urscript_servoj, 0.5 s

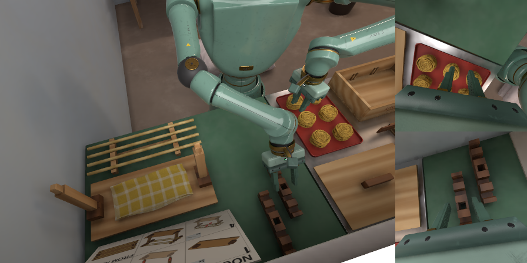R joints 88 -1 -93 60 -147 68 37, 668 69 55, 54 17 -82, 29 -96 -1, 50. L joints 118 40 -114 127 115 -85 45, 407 149 117, 2 -1 -100, -90 -43 -1, 30. Torso joints 238. Base. Camera 891 -143 731, -53 -8 -84, -2 100 -9
servoj([1.5440, -0.0261, -1.6302, 1.0402, -2.5725, 1.1859, 0.6517]) # right
rq_move(138) # right
servoj([2.0584, 0.6959, -1.9871, 2.2191, 2.0040, -1.4771, 0.7833]) # left
rq_move(184) # left
set_torso([0.238])
set_base([0.000, 0.000, 0.0000])

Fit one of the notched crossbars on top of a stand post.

servoj([1.5062, -0.0575, -1.7000, 0.9631, -2.5431, 1.0817, 0.7035]) # right
servoj([2.0537, 0.6956, -1.9885, 2.2176, 1.9993, -1.4749, 0.7822]) # left
set_torso([0.240])
set_base([0.000, 0.000, 0.0002])
